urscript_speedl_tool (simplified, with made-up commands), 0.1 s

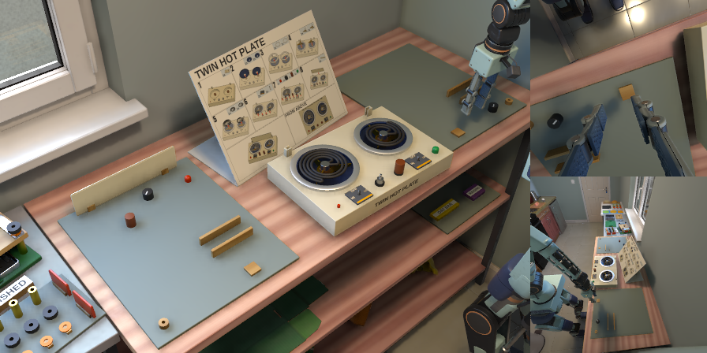R 542 974 1371, -7 99 10, -83 -1 -56, 41. Base. Camera 1085, -1 67 75, 100 1 0

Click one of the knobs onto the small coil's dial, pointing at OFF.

speedl(in_tool([-0.029, -0.186, 0.000, -0.09, 0.15, -0.67]), a=5)
rq_move(180)
set_base([0.000, 0.000, 0.00])
